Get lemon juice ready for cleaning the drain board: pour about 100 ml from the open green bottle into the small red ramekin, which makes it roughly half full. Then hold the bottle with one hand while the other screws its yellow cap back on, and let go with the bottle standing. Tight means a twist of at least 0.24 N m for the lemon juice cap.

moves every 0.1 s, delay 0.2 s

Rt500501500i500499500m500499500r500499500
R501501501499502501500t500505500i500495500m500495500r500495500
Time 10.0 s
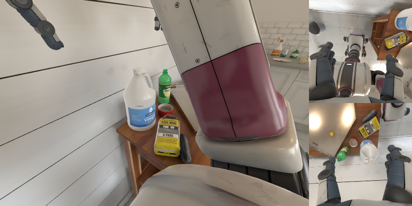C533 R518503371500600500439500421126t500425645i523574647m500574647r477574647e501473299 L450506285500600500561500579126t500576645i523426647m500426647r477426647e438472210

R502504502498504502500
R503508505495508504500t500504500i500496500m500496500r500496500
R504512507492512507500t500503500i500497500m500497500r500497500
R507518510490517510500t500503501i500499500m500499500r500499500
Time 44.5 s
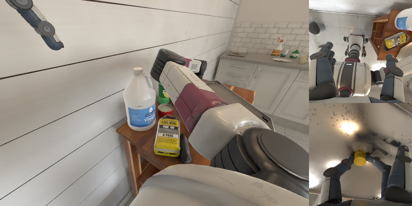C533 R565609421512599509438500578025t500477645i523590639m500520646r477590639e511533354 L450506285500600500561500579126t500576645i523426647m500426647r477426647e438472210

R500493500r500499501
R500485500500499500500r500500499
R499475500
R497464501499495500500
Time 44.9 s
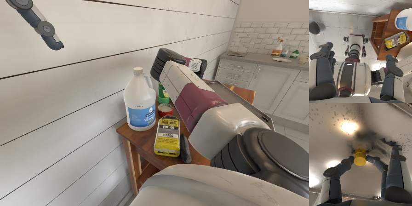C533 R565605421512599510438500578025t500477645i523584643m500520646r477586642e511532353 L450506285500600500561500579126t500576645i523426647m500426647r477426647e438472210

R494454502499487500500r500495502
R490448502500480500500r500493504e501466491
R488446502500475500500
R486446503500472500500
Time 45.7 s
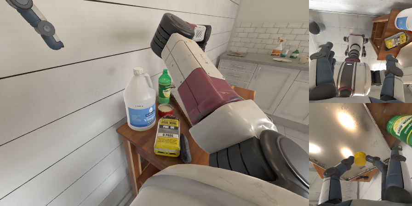C533 R557567423505599514406500534025t500477645i523584643m500520646r477579645e512511347 L450506285500600500561500579126t500576645i523426647m500426647r477426647e438472210

R460467508500468501500
R454475509500468501500
R449482510500469500500
R449489510500471500500
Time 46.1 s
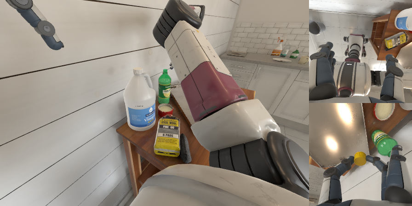C533 R539549426498599514402500481025t500477645i523584643m500520646r477579645e514503344 L450506285500600500561500579126t500576645i523426647m500426647r477426647e438472210

R452493510499474501500
R462500508500479501500
R476513505500487501500
R487519502500494501500
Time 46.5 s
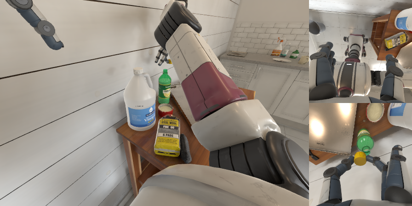C533 R521546430493599512414500448025t500477645i523584643m500520646r477579645e516506345 L451506285500600500561500579126t500576645i523426647m500426647r477426647e438471210

R496517501500498501500
R500511500
R501505500
hold
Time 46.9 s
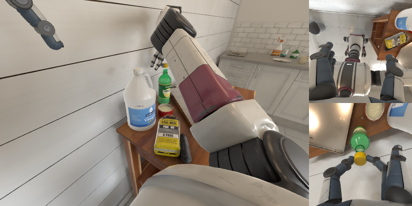C533 R516552430491599511419500441025t500477645i523584643m500520646r477579645e513509346 L450506285500600500561500579126t500576645i523426647m500426647r477426647e438471210

hold
R500500500
hold
hold
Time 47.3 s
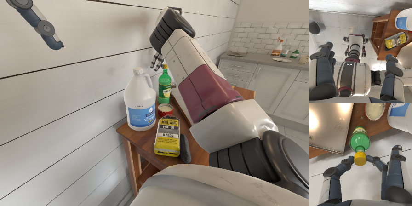C533 R516553431491599511419500441025t500477645i523584643m500520646r477579645e512509346 L450506285500600500561500579126t500576645i523426647m500426647r477426647e438471210

hold
hold
hold
hold
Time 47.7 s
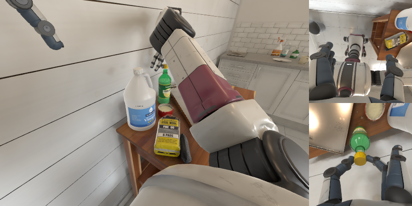C533 R516553430491599511419500441025t500477645i523584643m500520646r477579645e512509346 L450506285500600500561500579126t500576645i523426647m500426647r477426647e438472210

hold
hold
hold
hold
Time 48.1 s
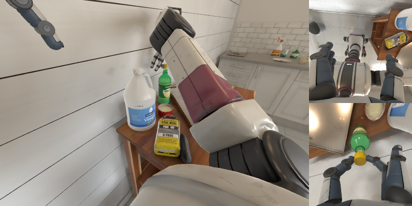C533 R516553430491599511419500441025t500477645i523584643m500520646r477579645e512509346 L450506285500600500561500579126t500576645i523426647m500426647r477426647e438472210

hold
hold
hold
hold
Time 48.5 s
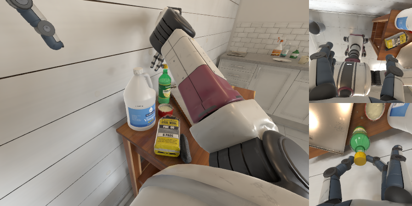C533 R516553430491599511419500441025t500477645i523584643m500520646r477579645e512509346 L450506285500600500561500579126t500576645i523426647m500426647r477426647e438472210

hold
hold
hold
hold
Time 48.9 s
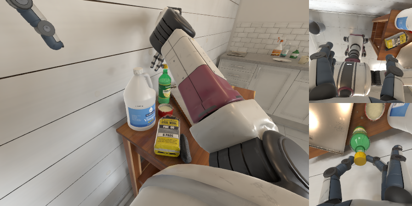C533 R516553430491599511419500441025t500477645i523584643m500520646r477579645e512509346 L450506285500600500561500579126t500576645i523426647m500426647r477426647e438472210

hold
hold
hold
hold
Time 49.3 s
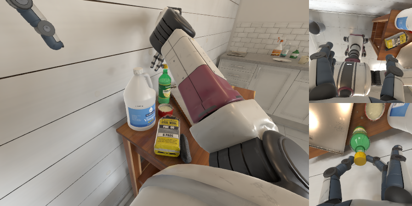C533 R516553430491599511419500441025t500477645i523584643m500520646r477579645e512509346 L450506285500600500561500579126t500576645i523426647m500426647r477426647e438472210

hold
hold
hold
hold
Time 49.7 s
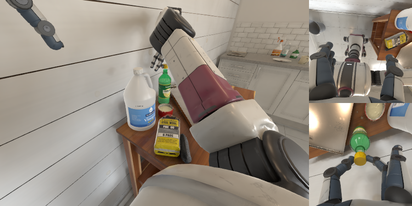C533 R516553430491599511419500441025t500477645i523584643m500520646r477579645e512509346 L450506285500600500561500579126t500576645i523426647m500426647r477426647e438472210

hold
hold
hold
hold
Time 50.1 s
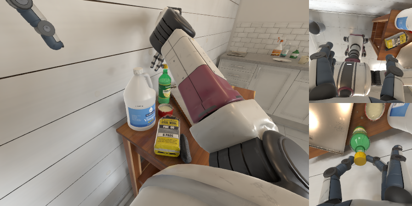C533 R516553430491599511419500441025t500477645i523584643m500520646r477579645e512509346 L450506285500600500561500579126t500576645i523426647m500426647r477426647e438472210

hold
hold
hold
hold
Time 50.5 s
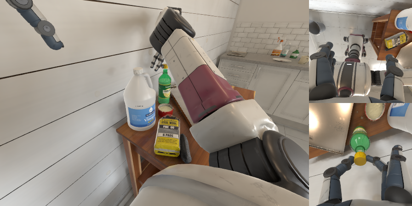C533 R516553430491599511419500441025t500477645i523584643m500520646r477579645e512509346 L450506285500600500561500579126t500576645i523426647m500426647r477426647e438472210

hold
hold
hold
hold
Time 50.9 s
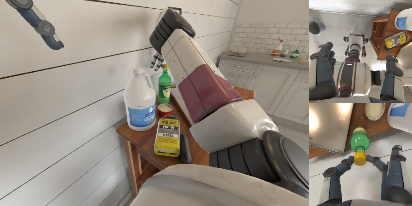C533 R516553430491599511419500441025t500477645i523584643m500520646r477579645e512509346 L450506285500600500561500579126t500576645i523426647m500426647r477426647e438472210

hold
hold
R500501500
R500503500
